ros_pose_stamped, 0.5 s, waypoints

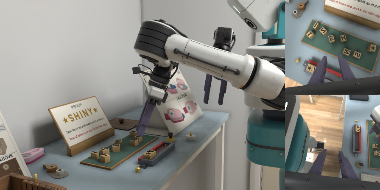R 260 -48 179, 4 50 -87, 100 -8 0, 40. L 487 80 84, 33 15 -93, 45 -90 2, 36. Base. Camera 66 996 391, 40 -90 -18, -91 -40 -3
right_pose: {position: {x: 0.2599, y: -0.0479, z: 0.1793}, orientation: {x: -0.711, y: -0.654, z: -0.190, w: 0.176}}
right_gripper: {position: 0.0399}
left_pose: {position: {x: 0.4869, y: 0.0804, z: 0.0837}, orientation: {x: -0.956, y: -0.226, z: -0.181, w: 0.033}}
left_gripper: {position: 0.0359}
base: {forward: 0.0000, left: 0.0000, turn_left: 0.000}

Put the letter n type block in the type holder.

right_pose: {position: {x: 0.2601, y: -0.0479, z: 0.1790}, orientation: {x: -0.711, y: -0.654, z: -0.190, w: 0.176}}
left_pose: {position: {x: 0.5346, y: 0.0402, z: 0.0689}, orientation: {x: -0.967, y: 0.053, z: -0.249, w: -0.015}}
